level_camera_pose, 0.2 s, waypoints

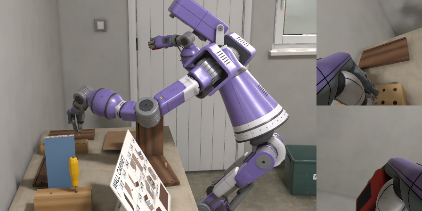R -14 401 2426, -34 34 88, -94 -17 -30, 35, tips 3 22 122, 21 69 125, 5 75 126, -14 65 122. L -364 673 1835, -3 100 6, 57 6 -82, 0, tips 15 -40 125, 24 -49 125, 6 -53 126, -10 -40 61. Base. Camera 791, 0 29 96, 100 1 0
R496600857466534588406483470035t500500500i500500500m500500500r500500500 L409668709497600506557506418000t500500500i500500500m500500500r500500500 B500500500

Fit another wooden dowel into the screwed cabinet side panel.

R497600856466534588406483470021t508548477i499472488m499480493r503495498 L416665702496599517552516416000t500495499i499502499m500503499
